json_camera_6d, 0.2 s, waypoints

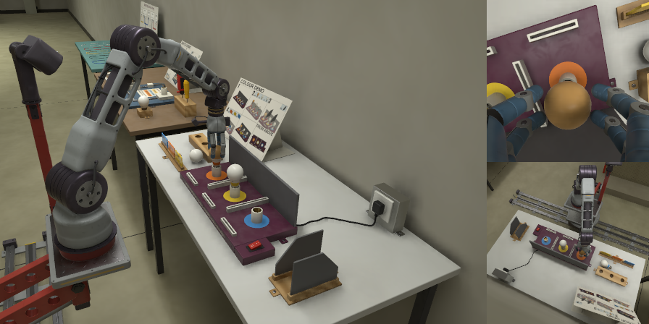R -105 -44 1543, -2 89 45, -21 -45 87, 58, tips 19 -37 147, 18 37 147, -18 37 147, -18 -37 146. Camera 807, 2 -89 -46
{"arm": {"position": [-0.105, -0.044, 1.543], "rotation": [-0.978, 0.075, -0.195, -0.207, -0.449, 0.869], "gripper": 0.058, "thumb": [0.019, -0.037, 0.147], "index": [0.018, 0.037, 0.147], "middle": [-0.018, 0.037, 0.147], "ring": [-0.018, -0.037, 0.146]}}

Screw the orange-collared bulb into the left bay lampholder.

{"arm": {"position": [-0.105, -0.044, 1.543], "rotation": [-0.760, 0.281, -0.585, -0.649, -0.359, 0.670], "gripper": 0.058, "thumb": [0.019, -0.037, 0.147], "index": [0.018, 0.037, 0.147], "middle": [-0.018, 0.037, 0.147], "ring": [-0.018, -0.036, 0.146]}}
